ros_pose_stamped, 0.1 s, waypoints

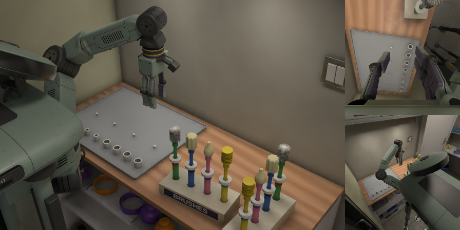R 558 -66 279, 0 -1 -100, -99 -15 0, 53. Base. Camera -240 -874 993, 60 56 -57, 67 -74 -2
pose: {position: {x: 0.5583, y: -0.0658, z: 0.2793}, orientation: {x: 0.758, y: -0.653, z: 0.001, w: 0.003}}
gripper: {position: 0.0529}
base: {forward: 0.0000, left: 0.0000, turn_left: 0.000}

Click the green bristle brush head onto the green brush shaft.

pose: {position: {x: 0.5600, y: -0.0618, z: 0.2786}, orientation: {x: 0.758, y: -0.653, z: -0.001, w: 0.001}}
base: {forward: 0.0004, left: 0.0003, turn_left: 0.000}
